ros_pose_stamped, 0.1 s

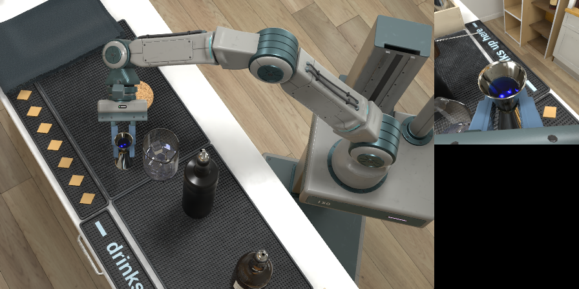R 241 -582 176, 84 22 -50, 27 -96 4, 25. Camera 793 -346 1571, -41 -2 -91, -20 98 7
pose: {position: {x: 0.2413, y: -0.5822, z: 0.1759}, orientation: {x: -0.857, y: -0.130, z: -0.496, w: 0.052}}
gripper: {position: 0.0251}

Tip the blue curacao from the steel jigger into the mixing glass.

pose: {position: {x: 0.2204, y: -0.5800, z: 0.1819}, orientation: {x: -0.858, y: -0.119, z: -0.500, w: -0.011}}
gripper: {position: 0.0153}
